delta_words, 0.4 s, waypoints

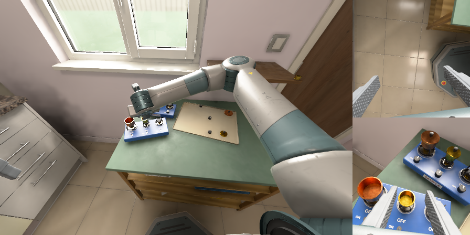R -173 438 488, -23 76 61, 94 0 35, 56. L -503 325 113, 0 100 0, 99 0 17, 128. Base. Head -10 43. Camera 1349, 0 69 73, 100 0 0

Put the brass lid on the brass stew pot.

R right 164 down 1 near 14 tipnear 5 tipright 2 L right 1 up 1 tipaway 0 B500500500
